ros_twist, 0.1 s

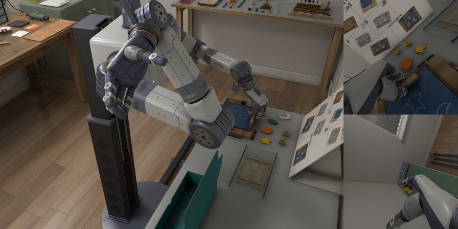R 301 -533 644, 66 -75 5, -62 -58 -53, 96, tips 15 -12 123, 21 106 124, 4 106 125, -13 107 122, -28 104 102. L 486 270 39, -6 1 -100, -97 22 6, 8, tips 15 -33 125, 21 -57 126, 4 -55 126, -12 -54 121, -28 -52 109. Base. Camera 524 -985 940, -27 76 -59, 95 31 -3

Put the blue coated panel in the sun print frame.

right_twist: {linear: {x: 0.000, y: 0.000, z: 0.000}, angular: {x: 0.00, y: 0.00, z: 0.00}}
right_gripper: {position: 0.096}
right_thumb: {thumb_x: 0.000, thumb_y: 0.000, thumb_z: 0.000}
right_index: {index_x: 0.000, index_y: 0.000, index_z: 0.000}
right_middle: {middle_x: 0.000, middle_y: 0.000, middle_z: 0.000}
right_ring: {ring_x: 0.000, ring_y: 0.000, ring_z: 0.000}
right_little: {little_x: 0.000, little_y: 0.000, little_z: 0.000}
left_twist: {linear: {x: -0.005, y: 0.004, z: -0.001}, angular: {x: 0.00, y: 0.00, z: 0.00}}
left_gripper: {position: 0.000}
left_thumb: {thumb_x: 0.000, thumb_y: 0.000, thumb_z: 0.000}
left_index: {index_x: 0.000, index_y: 0.000, index_z: 0.000}
left_middle: {middle_x: 0.000, middle_y: 0.000, middle_z: 0.000}
left_ring: {ring_x: 0.000, ring_y: 0.000, ring_z: 0.000}
left_little: {little_x: 0.000, little_y: 0.000, little_z: 0.000}
cmd_vel: {linear: {x: 0.000, y: 0.000}, angular: {z: 0.00}}
